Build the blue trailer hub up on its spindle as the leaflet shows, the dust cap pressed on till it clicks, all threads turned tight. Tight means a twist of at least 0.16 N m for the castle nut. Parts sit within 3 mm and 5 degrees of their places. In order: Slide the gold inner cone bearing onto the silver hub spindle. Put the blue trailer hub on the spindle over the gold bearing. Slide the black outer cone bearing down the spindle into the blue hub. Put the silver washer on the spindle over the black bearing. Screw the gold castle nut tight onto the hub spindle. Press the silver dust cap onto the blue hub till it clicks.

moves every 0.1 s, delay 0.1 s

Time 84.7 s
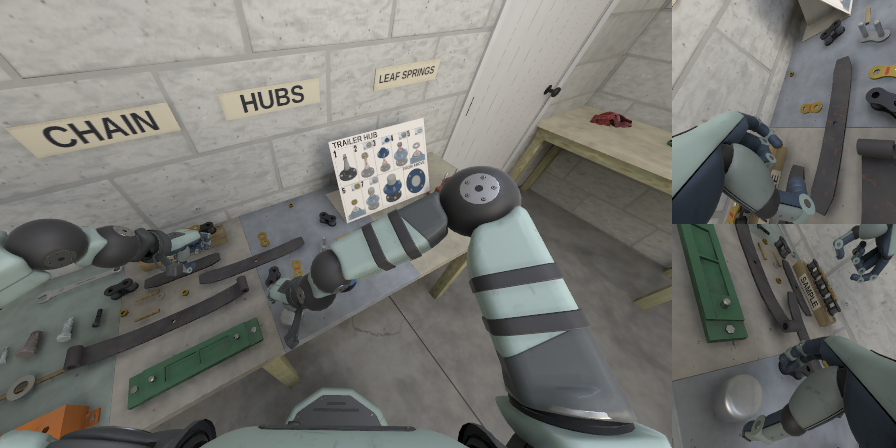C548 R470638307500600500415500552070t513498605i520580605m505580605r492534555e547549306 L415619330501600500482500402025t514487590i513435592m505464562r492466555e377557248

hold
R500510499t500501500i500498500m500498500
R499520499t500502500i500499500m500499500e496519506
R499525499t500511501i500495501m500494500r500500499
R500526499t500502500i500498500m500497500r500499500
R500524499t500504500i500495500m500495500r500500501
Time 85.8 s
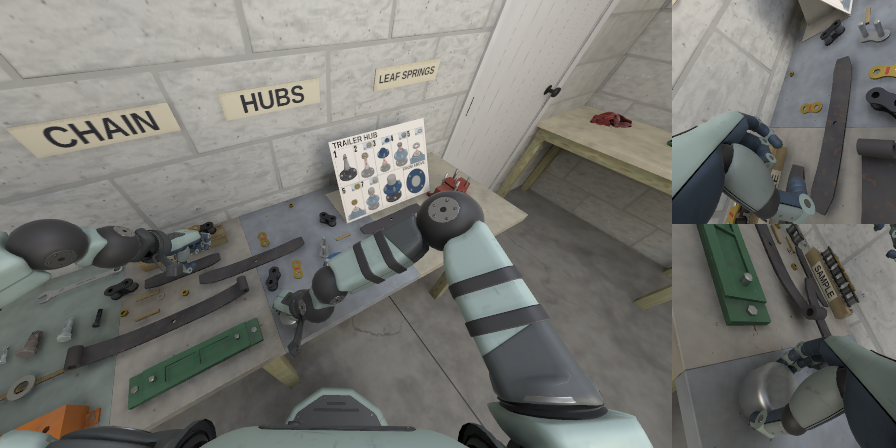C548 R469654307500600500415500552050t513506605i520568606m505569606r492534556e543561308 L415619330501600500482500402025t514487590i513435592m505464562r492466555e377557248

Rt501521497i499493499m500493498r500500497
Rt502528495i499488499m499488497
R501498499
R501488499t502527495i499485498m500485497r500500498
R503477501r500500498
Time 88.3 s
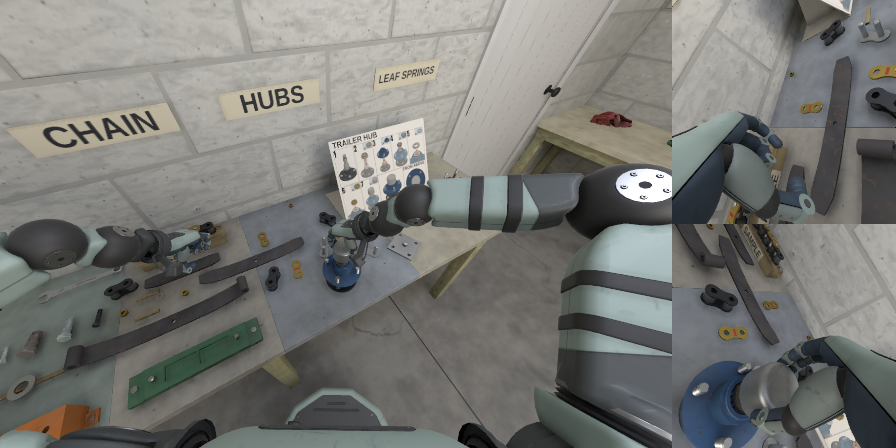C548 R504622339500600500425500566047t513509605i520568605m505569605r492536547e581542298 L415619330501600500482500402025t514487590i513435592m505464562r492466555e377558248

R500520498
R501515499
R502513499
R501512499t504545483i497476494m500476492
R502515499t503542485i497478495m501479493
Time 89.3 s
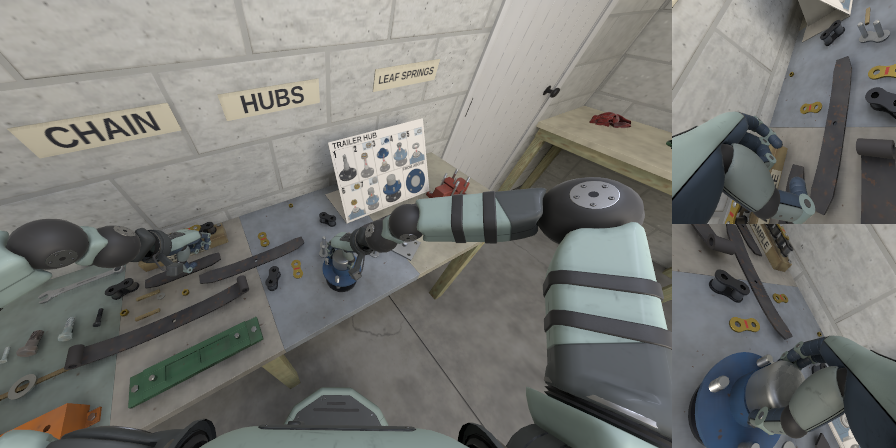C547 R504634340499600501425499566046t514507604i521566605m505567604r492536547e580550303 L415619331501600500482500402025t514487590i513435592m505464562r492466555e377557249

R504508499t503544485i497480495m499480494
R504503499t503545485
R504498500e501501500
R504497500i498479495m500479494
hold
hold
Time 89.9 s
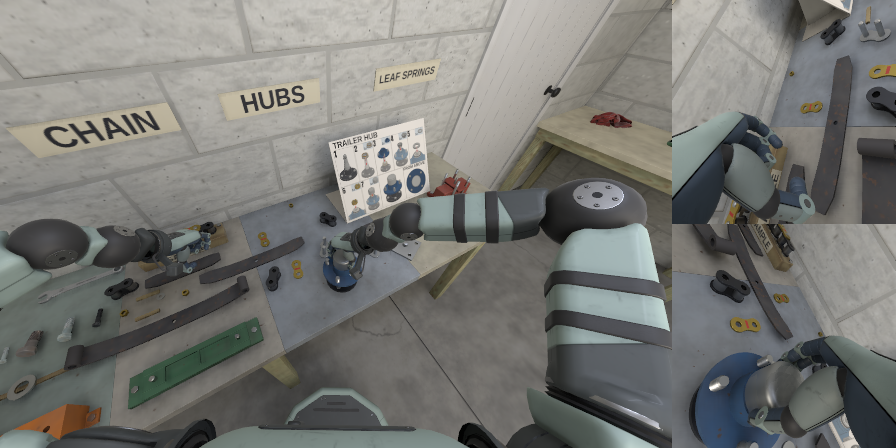C548 R504633339499600500424500565046t515508604i521566605m504567605r492536547e581550301 L415619330501600500482500402025t514487590i513435592m505464562r492466555e377557248

Rt502543486
hold
Rt501541487i497480496m500479494
Rt500532492i497485497m500484496
R503499500t500511499i499495499m500494499
Rt500499500i501500500m500499500
Ri501500500m500501500
Ri500501500
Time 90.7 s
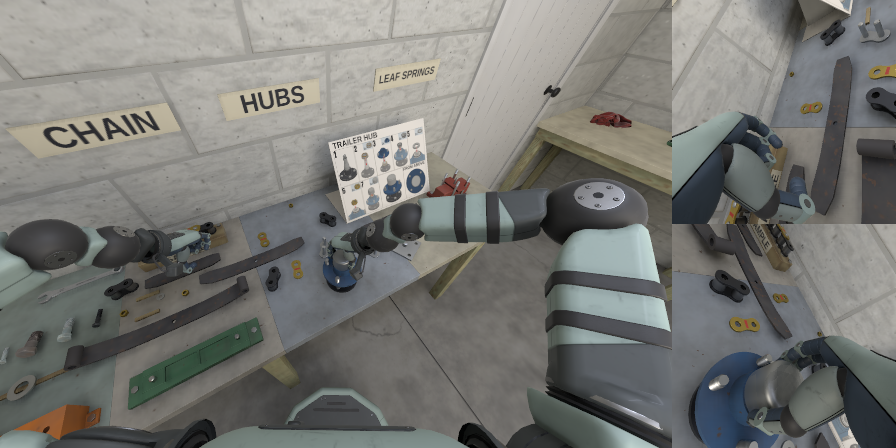C548 R504633339499600500424499565050t515506604i522568605m504569605r492536547e581550301 L415619330501600500482500402025t514487590i513435592m505464562r492466555e377558248

Rt499500500m500501500
R502498499t499495500i499505500m500505500r500499502
R502490499t498493500i498508500m500510500r500499504
R503479498t498492500i498513500m501513500r500498505
R508468497t499493500i499511500m501511500r500499505
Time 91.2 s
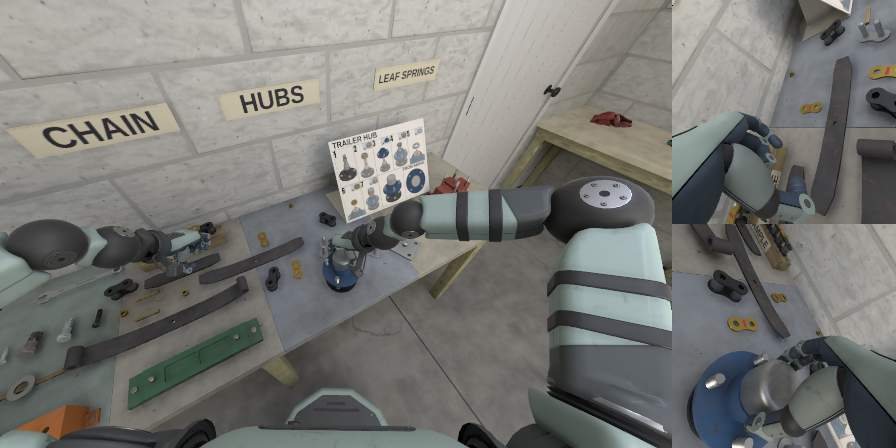C548 R505630339500600500425500566062t514501605i521575605m504577605r492535550e581549301 L415619330501600500482500402025t514487590i513435592m505464562r492466555e377558247

R516463496t499495500r500499504
R529466495i500501500m500502500r500500503
R540473494m500499500
R546479493e537499472
R548483493t500501500e537503471
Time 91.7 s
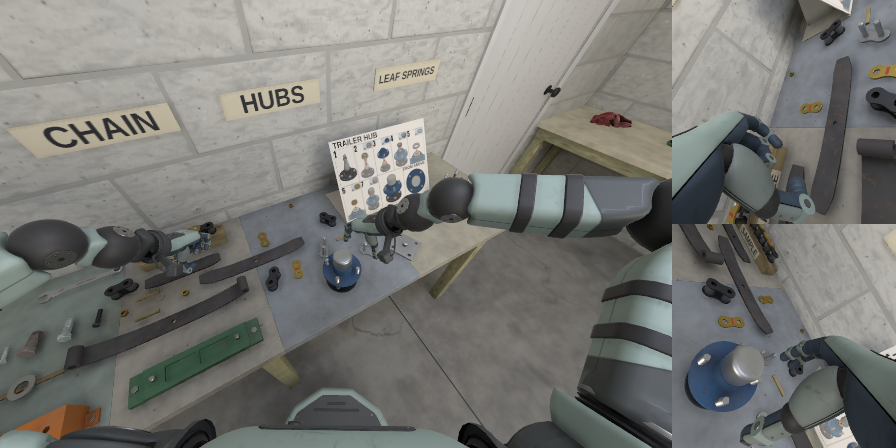C548 R519613337500600500425500566076t512495604i520583605m505584605r492534555e592540290 L415619330501600500482500402025t514487590i513435592m505464562r492466555e377558248

R545485493m500499500e532504471
R541487493e527505473
R531490494
R522493496
R511496498
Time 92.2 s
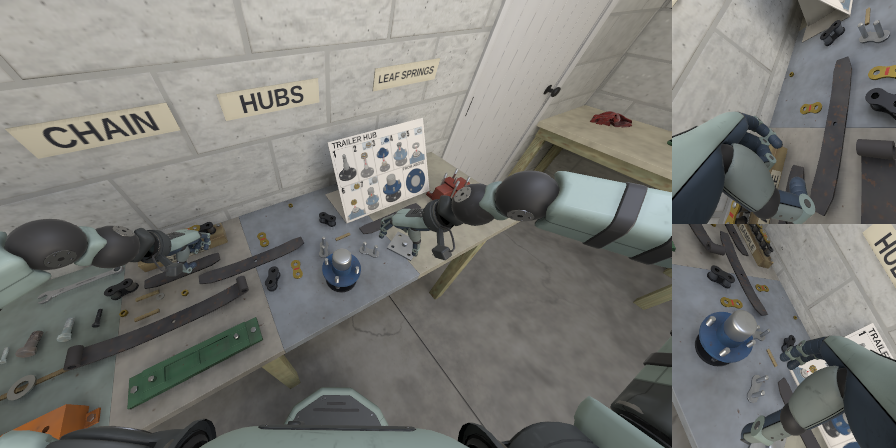C548 R539607335499600500424499566075t513496604i520583605m505583605r492534555e608542276 L415619330501600500482500402025t514487590i513435592m505464562r492466555e376558248

hold
R500500499
hold
hold
hold
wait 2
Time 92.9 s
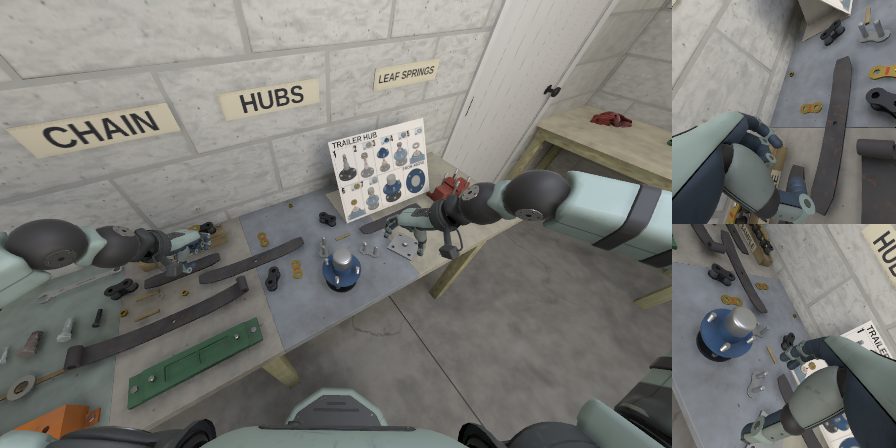C548 R541606334500600500425500566075t513496604i520583605m505583605r492534555e610542274 L415619330501600500482500402025t514487590i513435592m505464562r492466555e376558248

hold
hold
hold
R501499498
hold
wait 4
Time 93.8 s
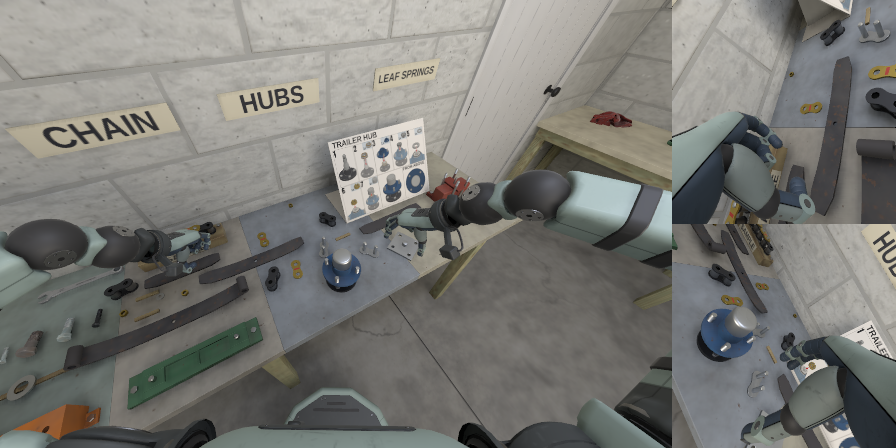C548 R541606334500600500425500566075t513496604i520583605m505583605r492534555e610542273 L415619330500600500482500402025t514487590i513435592m505464562r492466555e376558248

hold
hold
hold
hold
hold
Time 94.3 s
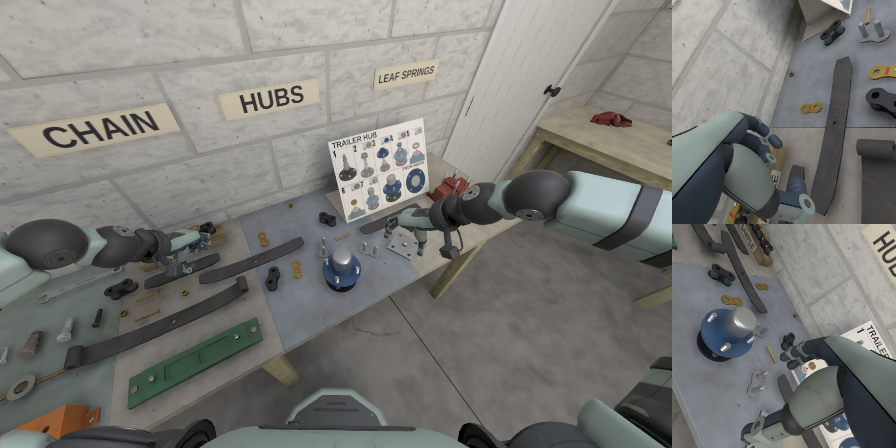C548 R541606334500600500425500566075t513496604i520583605m505583605r492534555e610542273 L415619330500600500482500402025t514487590i513435592m505464562r492466555e376558248

done
